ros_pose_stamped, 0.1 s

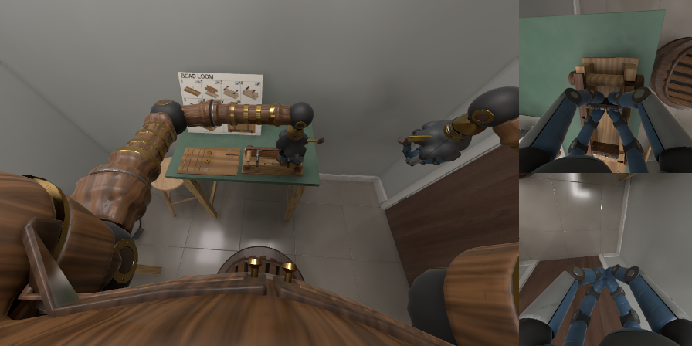R 556 -510 218, 27 -15 -95, 72 -62 31, 5, tips 0 -13 178, 11 0 179, 0 12 178, -12 0 178. L 608 -67 79, 17 1 -99, -65 -75 -12, 18, tips 0 20 177, 19 1 177, -1 -18 177, -18 -1 177. Base. Camera 104 5 731, 52 7 -85, 12 -99 0
right_pose: {position: {x: 0.5563, y: -0.5098, z: 0.2176}, orientation: {x: 0.896, y: 0.414, z: 0.092, w: 0.128}}
right_gripper: {position: 0.0048}
right_thumb: {thumb_x: 0.0000, thumb_y: -0.0127, thumb_z: 0.1784}
right_index: {index_x: 0.0114, index_y: -0.0002, index_z: 0.1785}
right_middle: {middle_x: -0.0002, middle_y: 0.0117, middle_z: 0.1784}
right_ring: {ring_x: -0.0119, ring_y: -0.0003, ring_z: 0.1781}
left_pose: {position: {x: 0.6082, y: -0.0675, z: 0.0787}, orientation: {x: -0.932, y: 0.352, z: -0.077, w: 0.033}}
left_gripper: {position: 0.0182}
left_thumb: {thumb_x: 0.0000, thumb_y: 0.0200, thumb_z: 0.1772}
left_index: {index_x: 0.0189, index_y: 0.0013, index_z: 0.1771}
left_middle: {middle_x: -0.0010, middle_y: -0.0178, middle_z: 0.1770}
left_ring: {ring_x: -0.0180, ring_y: -0.0007, ring_z: 0.1772}
base: {forward: 0.0000, left: 0.0000, turn_left: 0.000}

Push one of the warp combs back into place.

right_pose: {position: {x: 0.5565, y: -0.5097, z: 0.2176}, orientation: {x: 0.896, y: 0.414, z: 0.092, w: 0.128}}
right_gripper: {position: 0.0000}
right_thumb: {thumb_x: 0.0000, thumb_y: -0.0105, thumb_z: 0.1774}
right_index: {index_x: 0.0074, index_y: -0.0002, index_z: 0.1765}
right_middle: {middle_x: -0.0002, middle_y: 0.0076, middle_z: 0.1764}
right_ring: {ring_x: -0.0088, ring_y: -0.0002, ring_z: 0.1761}
left_pose: {position: {x: 0.6084, y: -0.0675, z: 0.0785}, orientation: {x: -0.932, y: 0.352, z: -0.077, w: 0.033}}
left_gripper: {position: 0.0032}
left_thumb: {thumb_x: 0.0000, thumb_y: 0.0180, thumb_z: 0.1762}
left_index: {index_x: 0.0169, index_y: -0.0007, index_z: 0.1761}
left_middle: {middle_x: 0.0020, middle_y: -0.0168, middle_z: 0.1760}
left_ring: {ring_x: -0.0170, ring_y: 0.0022, ring_z: 0.1762}
base: {forward: 0.0001, left: 0.0000, turn_left: 0.000}
